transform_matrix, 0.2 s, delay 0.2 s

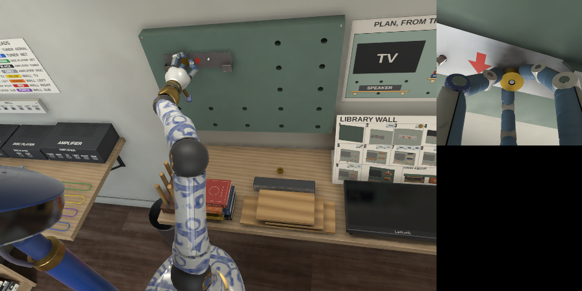R 750 164 557, 100 0 1, 0 97 23, 22, tips 0 -16 146, 20 11 146, -16 7 146. Base. Camera -204 -298 1186, 63 28 -73, 22 -96 -18
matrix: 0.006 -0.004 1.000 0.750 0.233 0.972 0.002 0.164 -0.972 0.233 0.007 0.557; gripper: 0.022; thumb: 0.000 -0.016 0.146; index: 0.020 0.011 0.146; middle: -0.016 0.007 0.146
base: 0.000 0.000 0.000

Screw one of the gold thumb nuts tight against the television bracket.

matrix: -0.007 -0.010 1.000 0.750 0.908 0.418 0.011 0.168 -0.418 0.908 0.006 0.554; gripper: 0.007; thumb: 0.000 0.000 0.138; index: 0.003 0.002 0.138; middle: 0.001 0.002 0.137
